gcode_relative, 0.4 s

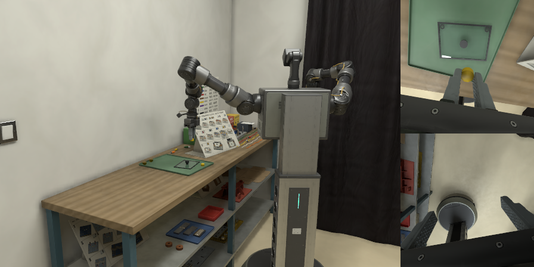R 568 -274 256, 0 0 -100, 0 -100 0, 110. L 172 566 177, 0 1 -100, 87 -49 -1, 21. Base. Camera -1792 484 612, 98 2 -20, 2 -100 0

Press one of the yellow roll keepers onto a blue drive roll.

T2 G91 G1 X71.7 Y-45.2 Z48.5 A-0.2 B0.0 C-4.1 S0.0
